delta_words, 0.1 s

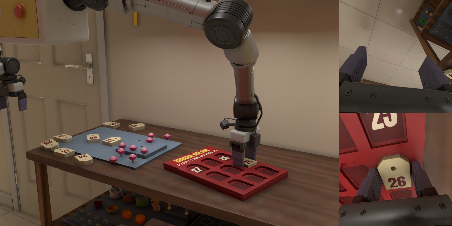R 237 464 1160, 1 100 0, 73 -1 69, 55. L -660 381 1558, 0 100 0, 94 0 -33, 94. Camera 499, 0 26 97, 100 1 0

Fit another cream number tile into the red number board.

R left 5 up 27 away 1 open 5 L right 0
